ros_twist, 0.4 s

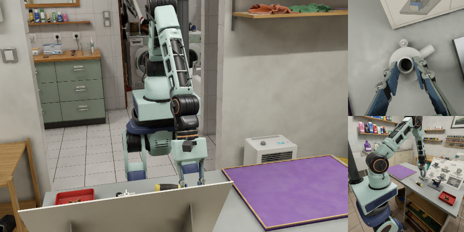R 613 -13 59, 37 0 -93, -1 -100 0, 32. Base. Camera 1452 -252 636, -92 20 -34, 22 97 -2

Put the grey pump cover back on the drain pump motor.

twist: {linear: {x: 0.000, y: -0.001, z: 0.015}, angular: {x: 0.00, y: 0.00, z: 0.00}}
gripper: {position: 0.018}
cmd_vel: {linear: {x: 0.000, y: 0.000}, angular: {z: 0.000}}
